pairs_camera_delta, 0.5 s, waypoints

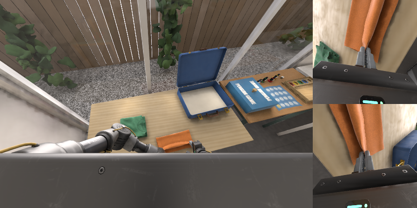R 258 291 776, -12 -12 99, -18 -97 -14, 4. L 37 334 747, 5 -9 99, 24 97 8, 4. Base. Head 0 58. Camera 839, 0 -53 -85

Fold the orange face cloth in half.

R: position x=+0 y=+0 z=+0 rotation rx=-0.8 ry=+0.0 rz=+0.0 grip=+15 | L: position x=-1 y=+2 z=-1 rotation rx=-0.7 ry=+0.0 rz=+0.0 grip=+15 | base forward=+0 left=+0 turn_left=+0.0
